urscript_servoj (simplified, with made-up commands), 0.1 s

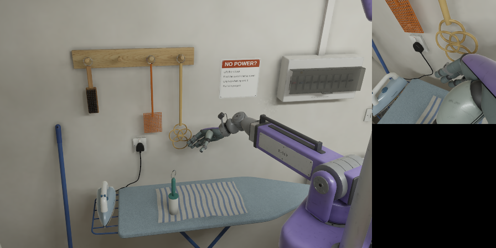R joints 21 88 21 50 -59 9, 663 -51 1044, 19 81 -56, 92 -35 -19, 93, tips 15 -10 122, 21 103 119, 4 105 123, -13 105 119, -28 102 98. Torso joints 684. Camera -124 971 1765, 58 -70 -43, -77 -64 1
servoj([0.3699, 1.5351, 0.021, 0.8807, -1.0259, 0.1491])
rq_move(0)
set_thumb([0.015, -0.010, 0.122])
set_index([0.021, 0.103, 0.119])
set_middle([0.004, 0.105, 0.123])
set_ring([-0.013, 0.105, 0.119])
set_little([-0.028, 0.102, 0.098])
set_torso([0.684])

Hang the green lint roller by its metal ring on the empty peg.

servoj([0.3728, 1.3805, 0.027, 1.1162, -0.9828, -0.1471])
